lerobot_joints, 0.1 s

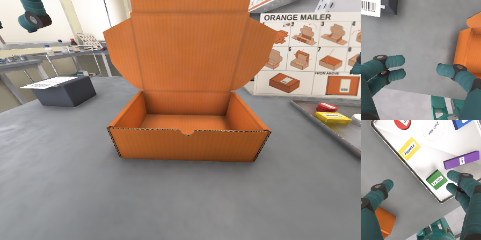R joints 119 96 -112 114 -78 75 -8, 406 -386 146, 4 -4 -100, -72 -70 0, 87, tips 0 -55 146, 12 50 147, -12 50 147. L joints 94 83 -65 127 -88 87 -23, 417 247 198, 26 3 -97, 1 -100 -3, 45, tips 0 32 130, 12 -30 130, -12 -30 130. Torso joints 471. Base. Head 0 34. Camera 196 0 190, 83 0 -57, 0 -100 0
{"right_j1.pos": 119.1, "right_j2.pos": 96.2, "right_j3.pos": -111.7, "right_j4.pos": 114.1, "right_j5.pos": -77.9, "right_j6.pos": 74.8, "right_j7.pos": -7.9, "right_grip.pos": 69, "right_thumb_x.pos": 0.0, "right_thumb_y.pos": -54.5, "right_thumb_z.pos": 146.1, "right_index_x.pos": 11.5, "right_index_y.pos": 49.6, "right_index_z.pos": 146.7, "right_middle_x.pos": -11.5, "right_middle_y.pos": 50.5, "right_middle_z.pos": 147.0, "left_j1.pos": 94.2, "left_j2.pos": 83.4, "left_j3.pos": -64.8, "left_j4.pos": 127.3, "left_j5.pos": -87.6, "left_j6.pos": 86.9, "left_j7.pos": -23.2, "left_grip.pos": 35, "left_thumb_x.pos": 0.0, "left_thumb_y.pos": 31.6, "left_thumb_z.pos": 129.6, "left_index_x.pos": 11.5, "left_index_y.pos": -30.2, "left_index_z.pos": 130.2, "left_middle_x.pos": -11.5, "left_middle_y.pos": -30.1, "left_middle_z.pos": 130.2, "t1.pos": 471.4, "forward.pos": 0.0, "left.pos": 0.0, "turn_left.pos": 0.0, "pan.pos": -0.1, "tilt.pos": 34.4}

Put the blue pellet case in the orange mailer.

{"right_j1.pos": 117.0, "right_j2.pos": 98.1, "right_j3.pos": -112.1, "right_j4.pos": 108.5, "right_j5.pos": -77.5, "right_j6.pos": 75.7, "right_j7.pos": -0.8, "right_grip.pos": 64, "right_thumb_x.pos": 0.0, "right_thumb_y.pos": -50.5, "right_thumb_z.pos": 146.6, "right_index_x.pos": 11.5, "right_index_y.pos": 42.0, "right_index_z.pos": 146.7, "right_middle_x.pos": -11.5, "right_middle_y.pos": 43.8, "right_middle_z.pos": 147.0, "left_j1.pos": 94.2, "left_j2.pos": 83.5, "left_j3.pos": -64.8, "left_j4.pos": 127.3, "left_j5.pos": -87.6, "left_j6.pos": 86.9, "left_j7.pos": -23.3, "left_grip.pos": 36, "left_thumb_x.pos": 0.0, "left_thumb_y.pos": 32.1, "left_thumb_z.pos": 128.9, "left_index_x.pos": 11.5, "left_index_y.pos": -30.5, "left_index_z.pos": 130.3, "left_middle_x.pos": -11.5, "left_middle_y.pos": -30.4, "left_middle_z.pos": 130.3, "t1.pos": 471.4, "forward.pos": 0.1, "left.pos": 0.0, "turn_left.pos": 0.0, "pan.pos": 0.0, "tilt.pos": 34.3}
